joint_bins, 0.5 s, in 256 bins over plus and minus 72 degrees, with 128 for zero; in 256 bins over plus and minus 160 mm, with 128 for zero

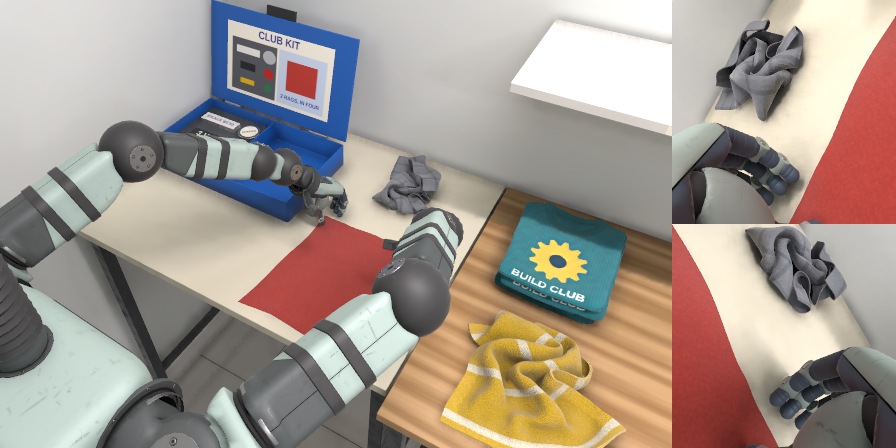R joints 109 24 39 64 23 -14 -52, 678 -213 19, -2 0 -100, 95 32 -2, 32, tips 13 17 105, 17 62 105, 3 62 106, -11 63 102. L joints 111 -9 19 58 10 -15 -14, 680 24 19, 0 0 -100, -95 30 0, 31, tips 12 -18 104, 17 -61 105, 4 -61 105, -10 -62 102. Torso joints 638. Base. Camera -35 -469 853, 59 40 -70, 55 -84 -1

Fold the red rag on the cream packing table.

126 128 128 127 127 128 128 100 128 128 128 128 128 128 128 127 127 128 128 128 126 128 128 127 128 129 128 100 128 128 128 128 128 128 128 128 128 128 128 128 128 128 128 128
